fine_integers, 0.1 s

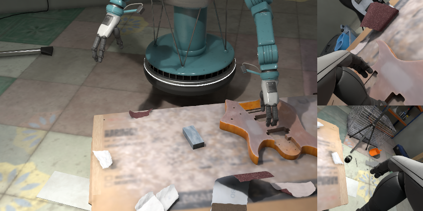R 585 46 530, 0 0 -100, 100 0 0, 96, tips 15 -12 123, 21 106 124, 4 106 125. L 351 579 332, -6 0 -100, -73 -68 5, 66, tips 15 -6 124, 21 -87 125, 4 -88 125. Camera 1455 986 1229, -62 -51 -60, -62 78 -3
58531,4629,53041,-22223,-22204,2,9600,1501,-1199,12308,2123,10562,12426,403,10632,12533,35084,57939,33212,28555,-12352,-899,6643,1496,-598,12392,2122,-8732,12528,392,-8750,12522

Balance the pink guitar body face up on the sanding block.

58531,4633,53041,-22224,-22204,2,9600,1500,-1198,12309,2123,10560,12426,403,10630,12534,33559,59591,33228,29104,-10640,-461,6652,1499,-578,12390,2102,-8748,12527,395,-8771,12518
